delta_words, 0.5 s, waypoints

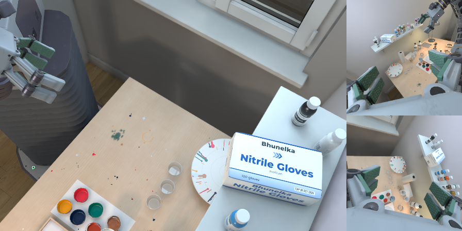R -210 536 362, 71 71 3, 39 -35 -85, 112. L -196 461 811, 33 44 -84, -92 -4 -38, 112. Camera 1264, 5 89 46, 100 -5 0

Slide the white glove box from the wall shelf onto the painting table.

R right 122 down 51 near 36 tipaway 32 cw 3 tipright 9 L near 1 tipaway 0
